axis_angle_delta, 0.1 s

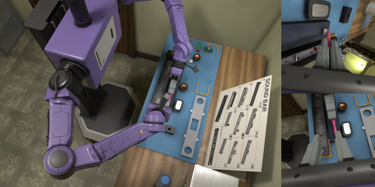R 427 -130 195, 0 72 -69, 100 0 0, 30. L 443 -8 94, 0 -76 -65, 0 -65 76, 6. Base. Camera 486 -544 1160, -16 40 -90, 95 31 -2

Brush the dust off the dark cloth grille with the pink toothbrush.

right position: 0.0 0.1 0.0
left position: 0.0 4.8 -0.4; rotation: -0.73 0.00 0.69 1.0; gripper: 0.0
base: 0.0 0.0 0.0
